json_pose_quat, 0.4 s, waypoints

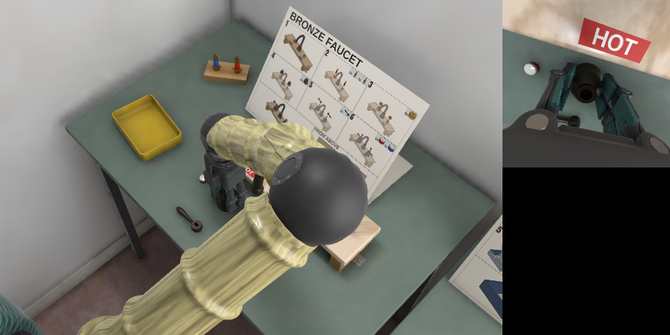R 613 -299 33, 0 0 -100, -50 -87 0, 43. Camera -13 -563 1129, 54 18 -82, 29 -96 -1
{"arm": {"position": [0.613, -0.299, 0.033], "rotation": [0.002, 0.966, -0.259, 0.000], "gripper": 0.043}}

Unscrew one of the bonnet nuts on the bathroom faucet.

{"arm": {"position": [0.613, -0.298, 0.032], "rotation": [0.002, 0.965, -0.263, 0.000], "gripper": 0.059}}
